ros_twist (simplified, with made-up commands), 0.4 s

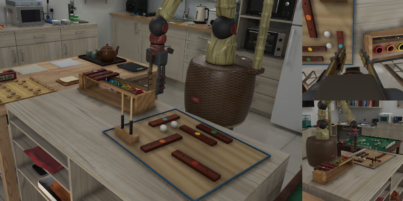R 514 11 154, 0 -2 -100, 4 -100 2, 48. Base. Camera 1350 945 607, -61 -70 -38, -76 64 5

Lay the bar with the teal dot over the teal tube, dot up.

twist: {linear: {x: -0.009, y: 0.140, z: -0.137}, angular: {x: 0.01, y: 0.00, z: -0.03}}
gripper: {position: 0.048}
cmd_vel: {linear: {x: 0.000, y: 0.000}, angular: {z: 0.000}}
